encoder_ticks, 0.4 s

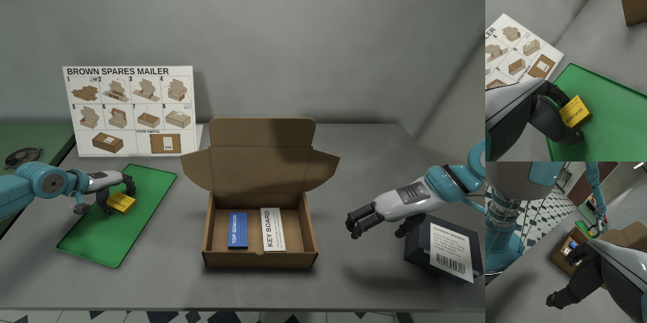R joints 51 72 -53 112 107 -67 -60, 382 -275 942, 0 0 -100, 2 100 0, 76, tips 15 1 125, 21 93 125, 4 93 126. L joints 57 58 -70 80 76 -35 -6, 550 353 820, 0 0 -100, -90 43 0, 64, tips 15 -7 124, 21 -86 126, 4 -87 125. Torso joints 321. Base. Head 0 45. Camera 145 0 1380, 71 0 -70, 0 -100 0
2625,2871,1450,3326,3269,1284,1365,76,15,1,125,21,93,125,4,93,126,2691,2708,1247,2962,2908,1652,1981,64,15,-7,124,21,-86,126,4,-87,125,321,0,0,2048,2047,2556

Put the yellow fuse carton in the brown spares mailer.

2625,2871,1450,3326,3269,1284,1365,76,15,2,125,21,93,125,4,93,126,2692,2708,1247,2962,2908,1652,1981,52,15,-14,124,21,-80,126,4,-79,125,321,0,0,2048,2048,2556
